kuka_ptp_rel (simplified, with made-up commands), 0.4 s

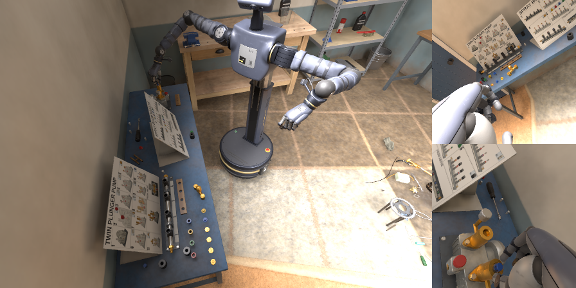R joints 38 99 -66 94 111 -26 -25, 431 -573 967, 1 -4 -100, 99 15 0, 11, tips 14 29 125, 15 65 126, 7 44 70, -10 41 62, -21 39 57. L joints 110 100 -93 109 104 -71 -19, 419 460 1154, 0 0 -100, -88 48 0, 23, tips 17 -21 106, 16 -73 108, 6 -44 74, -10 -40 66, -21 -39 60. Torso joints 773. Base. Camera 1127 666 1860, -46 -44 -77, -66 75 -4

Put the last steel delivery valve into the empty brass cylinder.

R: PTP_REL {A1 0.65, A2 1.25, A3 1.58, A4 0.82, A5 -0.18, A6 -2.19, A7 0.92}
R: GRIP(10.3)
R: SET_middle({middle_x -0.9, middle_y -0.3, middle_z 2.5})
R: SET_ring({ring_x 0.1, ring_y 0.0, ring_z 3.3})
R: SET_little({little_x 0.5, little_y -0.8, little_z 1.1})
L: PTP_REL {A1 -0.01, A2 -0.09, A3 0.00, A4 0.01, A5 -0.05, A6 0.00, A7 0.10}
L: GRIP(22.9)
